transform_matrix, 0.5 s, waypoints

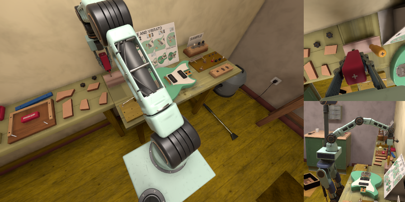R 669 56 161, 0 -1 -100, -1 -100 1, 41. Base. Camera -18 101 670, 48 -27 -83, -49 -87 0
matrix: 1.000 -0.006 0.002 0.669 -0.006 -1.000 -0.009 0.056 0.002 0.009 -1.000 0.161; gripper: 0.041
base: 0.000 0.000 0.000

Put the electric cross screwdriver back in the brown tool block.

matrix: 1.000 -0.005 -0.001 0.669 -0.005 -1.000 -0.003 0.056 0.000 0.003 -1.000 0.149; gripper: 0.032
base: 0.001 0.000 0.000
